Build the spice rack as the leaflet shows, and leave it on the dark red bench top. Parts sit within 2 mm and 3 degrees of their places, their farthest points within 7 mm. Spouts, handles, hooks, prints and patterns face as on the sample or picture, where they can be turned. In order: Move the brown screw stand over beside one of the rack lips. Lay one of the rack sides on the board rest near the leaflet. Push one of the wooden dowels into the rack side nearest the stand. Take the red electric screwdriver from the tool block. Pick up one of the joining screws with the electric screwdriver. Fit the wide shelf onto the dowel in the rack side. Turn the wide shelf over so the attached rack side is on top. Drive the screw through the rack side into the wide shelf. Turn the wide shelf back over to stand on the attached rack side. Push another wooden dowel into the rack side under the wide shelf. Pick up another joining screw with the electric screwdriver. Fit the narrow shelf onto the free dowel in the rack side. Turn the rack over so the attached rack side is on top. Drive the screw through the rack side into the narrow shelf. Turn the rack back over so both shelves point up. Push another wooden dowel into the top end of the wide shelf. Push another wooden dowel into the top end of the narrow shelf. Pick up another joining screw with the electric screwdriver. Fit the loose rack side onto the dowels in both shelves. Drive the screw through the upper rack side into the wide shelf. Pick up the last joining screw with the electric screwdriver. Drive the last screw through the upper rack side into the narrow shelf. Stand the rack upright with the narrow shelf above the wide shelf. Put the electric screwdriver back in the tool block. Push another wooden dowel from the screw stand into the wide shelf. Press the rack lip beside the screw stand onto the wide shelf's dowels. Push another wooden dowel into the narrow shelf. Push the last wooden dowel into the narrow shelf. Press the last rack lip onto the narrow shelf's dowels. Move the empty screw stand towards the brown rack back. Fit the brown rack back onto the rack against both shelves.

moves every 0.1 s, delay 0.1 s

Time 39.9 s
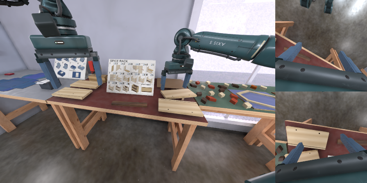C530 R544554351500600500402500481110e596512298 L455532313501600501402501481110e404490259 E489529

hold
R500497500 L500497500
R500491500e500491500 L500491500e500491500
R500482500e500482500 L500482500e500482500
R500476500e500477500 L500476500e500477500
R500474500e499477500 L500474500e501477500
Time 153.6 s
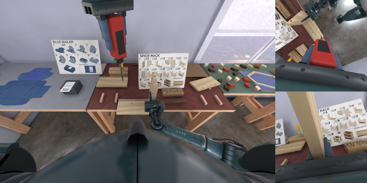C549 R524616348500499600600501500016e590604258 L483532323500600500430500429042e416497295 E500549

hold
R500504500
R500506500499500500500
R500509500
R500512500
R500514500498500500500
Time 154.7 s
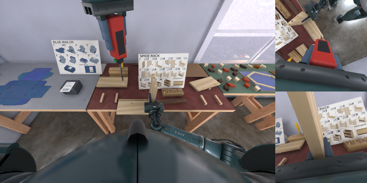C549 R524619349500499600600500500016e588605259 L483532323500600500430500429042e416498296 E500549

R501521500
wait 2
R501518500
R500514500498500500500e500500502
R500507500499500500500
R500499499
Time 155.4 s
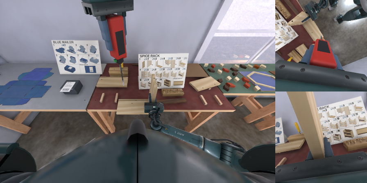C549 R524619349501499600600500499016e589605259 L483532323500600500430500429042e416498296 E500549

R500492499500500500500
R500486499
R500485500
R499488500
hold
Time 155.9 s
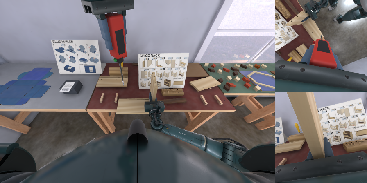C549 R524616348501500600600499499016e590604259 L483532323500600500430500429042e416497295 E500549

hold
R500498500
R500498500
R500498500501500502500
R500496500500500505500
R500494500499500509500
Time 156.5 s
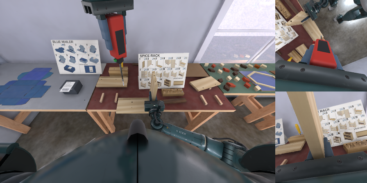C549 R524614348501500600600500499016e590604259 L483532323500600500430500429042e416497295 E500549

R500491499498500515500
R499489499498500519500
R498491500497501522500
R498494501497501522500
R498499501497501521500
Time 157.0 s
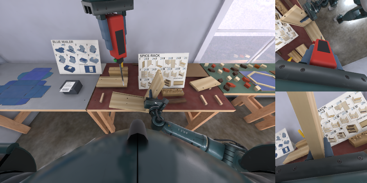C549 R523611348500506600594533498016e589605257 L483532323500600500430500429042e416497295 E500549

R497502501497502521500
R496505501497502522500
R495507501497502522500
R495507501497503522500
R495507501497503522500e491504497
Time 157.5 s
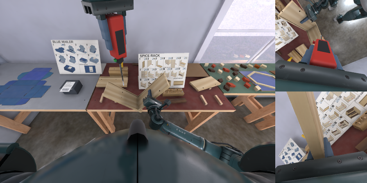C549 R521614349500511599578563492016e586607255 L483532323500600500430500429042e416497295 E500549

R495505502497503522500
R494503502497502522500
R493501502498503523500
R494500502498503522500
R493499502498504522500
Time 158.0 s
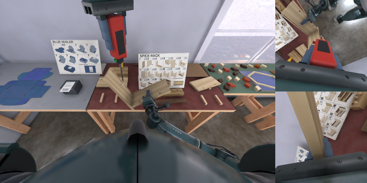C549 R518616350500517599547587485016e580610253 L483532323500600500430500429042e416497295 E500549

R493499502499504522500
R492499502500504523500
R493498502500503522500
R493498502500503522500
R493498503500504522500
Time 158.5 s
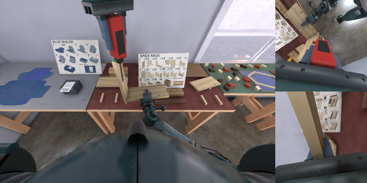C549 R514617352500519598506598481016e572613250 L483532323500600500430500429042e416497295 E500549

R493498503500504522500
R492498502501504522500
R493498502501504522500
R492498502501503521500e489502497
R493497503502504521500e489502498
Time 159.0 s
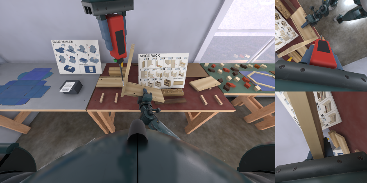C549 R511617354500519598470594482016e565614247 L483532323500600500430500429042e416497295 E500549

R493497503503504521500
R494498502503503521500
R494498502503503521500
R494498502502503521500
R494497502503503521500e493500500
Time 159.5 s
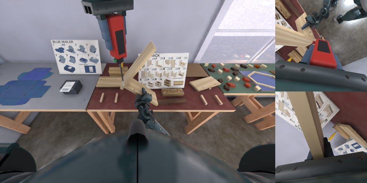C549 R507616356500515599432573489016e557615245 L483532323500600500430500429042e416497295 E500549

R494497501503502520500e499499504
R495497502504502520500e500499505
R496498502504502520500e501499505
R496498501504502520500e500499504
R497497501504501519500e501499504
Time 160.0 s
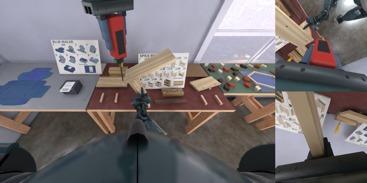C549 R505616357500508600409541496016e556615246 L483532323500600500430500429042e416497295 E500549

R497499501504501519500
R498502501504501519500
R498505500504501519500
R498507500503500516500
R499509500503500512500
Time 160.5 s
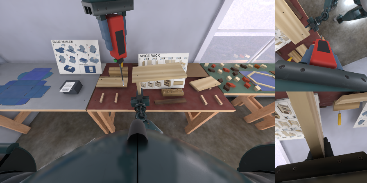C549 R503618357500501600400505500016e555615247 L483532323500600500430500429042e416497295 E500549

R500510500502500507500
R500509500501500502500
R500506500
R500504500
hold
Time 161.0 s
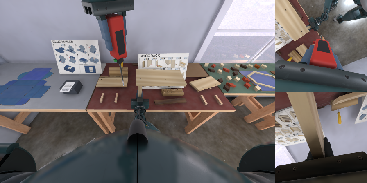C549 R503623357500500600400497500016e555615248 L483532323500600500430500429042e416497295 E500549

hold
hold
L506500506
L513502515
L521505526
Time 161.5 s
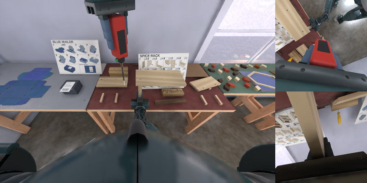C549 R503623357500500600400497500016e555615248 L485533325500600500430500429042e418497295 E500549

L528506534
L531507538
L530508538
L525510531
L518511522
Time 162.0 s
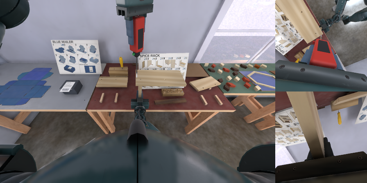C549 R503623357500500600400497500016e555615248 L500538344499600499430499429042e441502303 E500549

L510510512
L503508504501500500500
L500505500
hold
hold
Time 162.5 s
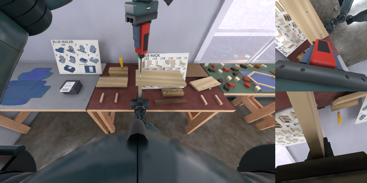C549 R503623357500500600400497500016e555615248 L503542348499600500430500429042e445505304 E500549

hold
L500500500
L500501500
L500503500500501500500
L500504500e500499500
L500505500
L500504499
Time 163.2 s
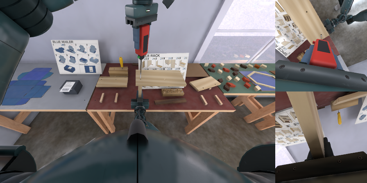C549 R503623357500500600400497500016e555615248 L503544348499600500429500430042e445505304 E500549

L500504499
L500502499
L500501499
hold
hold
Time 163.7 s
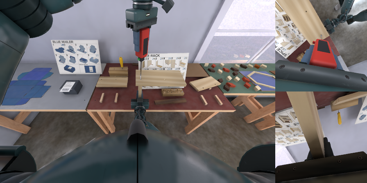C549 R503623357500500600400497500016e555615248 L503546348499600500429500430042e444506304 E500549

hold
L500500499
L500503499
L499505500
L499506500
L500506499
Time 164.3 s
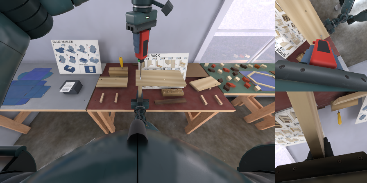C549 R503623357500500600400497500016e555615248 L503548348499600500429500430042e443507305 E500549

L500506499
L500506499
R500497500501500499500 L500506499
R499497500 L500508499
L500510500
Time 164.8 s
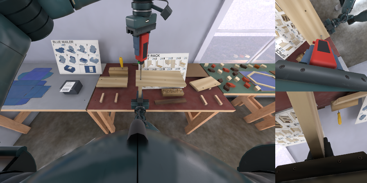C549 R503624357500500600400497500016e555615248 L503550348500600500429500429042e442508306 E500549

L499511500499500501500
L499512500
L500512500
hold
L500512501
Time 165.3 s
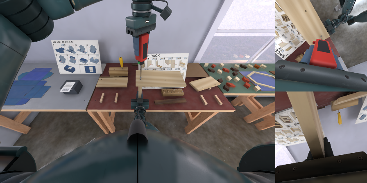C549 R503624358500499600400497500016e555615248 L503550348500600500430500429042e442508306 E500549

hold
L500512500
L500512500
hold
L499512501
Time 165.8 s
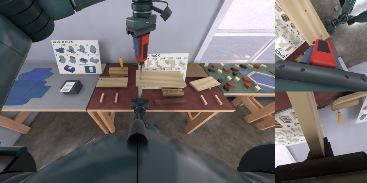C549 R503624358500499600400497500016e555615248 L503550348500600500430500429042e442508306 E500549

hold
hold
L500512500
hold
hold
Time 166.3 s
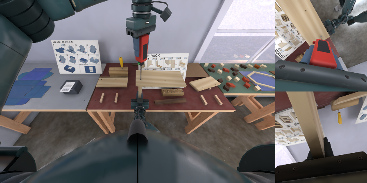C549 R503624357500499600400497500016e555615248 L503551348500600500430500429042e442509306 E500549

hold
L500512500
hold
L499512501
hold
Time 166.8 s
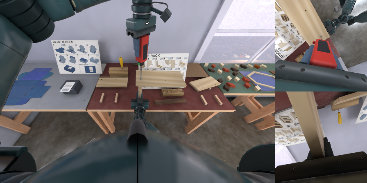C549 R503624357501499600400497501016e555615248 L503551348500600500430500429042e442509306 E500549

hold
L500512500
L500512500
hold
L499512501
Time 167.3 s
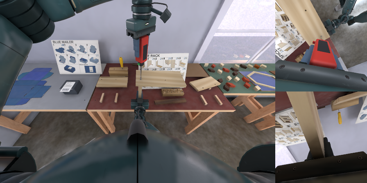C549 R503624357501499600400497501016e555615248 L503552348500600500430500429042e442509306 E500549

L499513500
hold
hold
L500512501
L500512501
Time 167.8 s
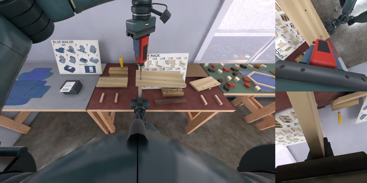C549 R503624357501499600400497501016e555615248 L503552348500600500430500429042e442509306 E500549

hold
hold
L499512500
L500512500
L500513500
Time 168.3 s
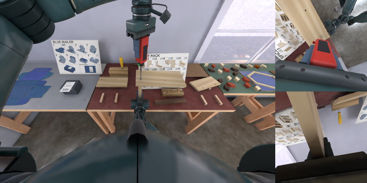C549 R503624357501499600400497501016e555615248 L503552348500600499430500429042e442509306 E500549

hold
hold
hold
hold
hold
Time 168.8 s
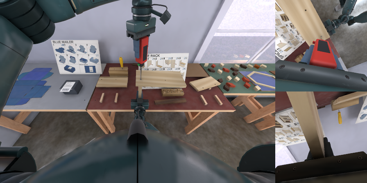C549 R503624357501499600400497501016e555615248 L503553348500600500430500428042e442509306 E500549

hold
L499515501
L499517500
L499518500
L500519501
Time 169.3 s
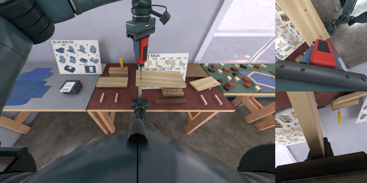C549 R503624358501499600400497501016e555615249 L503553348501600500430500428042e441510307 E500549

hold
L499519501
L499519501
L499519501
hold
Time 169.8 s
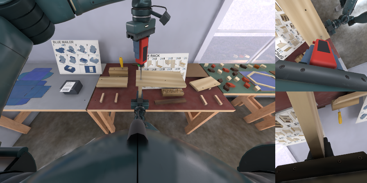C549 R503624358501498600400497501016e555615249 L503553348501600500430500428042e441510307 E500549

L499519501
L499519501
hold
hold
L500519501
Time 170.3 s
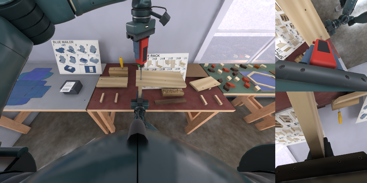C549 R503624358501498600400497501016e555615249 L503554348501600500430500428042e441510307 E500549

hold
L499519501
hold
hold
L499520501
hold
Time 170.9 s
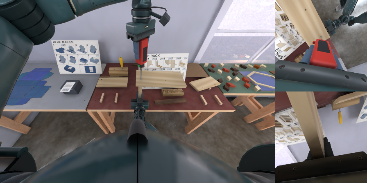C549 R503624358502498600400497502016e554615249 L503554348501600500431500428042e441510307 E500549

hold
hold
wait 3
L500517502
R499497502 L500513502
R499494502 L500504501
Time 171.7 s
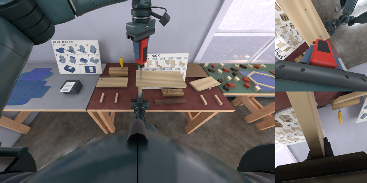C549 R503623357502498600400497502016e554615249 L503554348500600499431500428042e442510307 E500549

R499491501499498497500 L499495500
R500485501499498494500 L497485496500500501500
R501483500500499490500 L494479489500496500500
R501487500500500483500 L487477479499491500500
R501492500499500477500 L480478471498486500500
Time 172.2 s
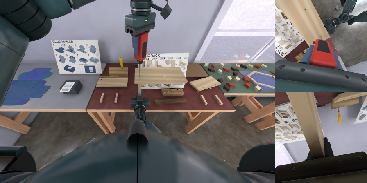C549 R503617357499497600400505500016e555615247 L500547347498600503434501425042e438505304 E500549

R502496501498500473500 L475478466497483499500e467484488
R503496499500500474500 L472479466499481500500e464483484
R504498499501500473500 L472480465500480501500e466485483
R505499499501500473500 L474481468500481501500e470487483
R506499500501500474500 L480485476500486500500e478489485
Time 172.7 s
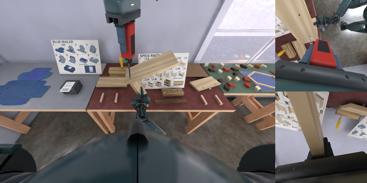C549 R504615358498500600412547498016e557615248 L489537331498600501458500409042e424499298 E500549

R506499500501500475500e512499505 L487490483500491500500e486489487
R507498500502499475500e513498505 L493494490500495500500e493492492
R508498500502499475500e511498503 L498497496e498496497
R508499500501500475500e510499503
R508499500501500475500
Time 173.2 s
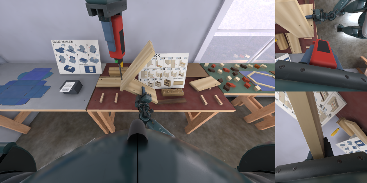C549 R508616358497500600450587498016e564614250 L482533323498600500472500404042e417495293 E500549

R508498500501500476500
R508498500501500477500
R509498500502499477500
R509498500502499476500
R509498500501500476500
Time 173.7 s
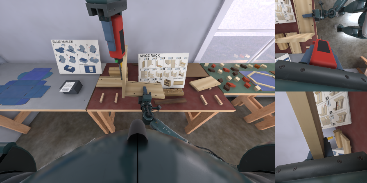C549 R512616358497501600492600499016e569613251 L482533323498600500472500404042e417495293 E500549

R508498500501500477500
R509498500501499477500
R509497501501499478500
R508498501501500478500
R507498500502500477500e511495507
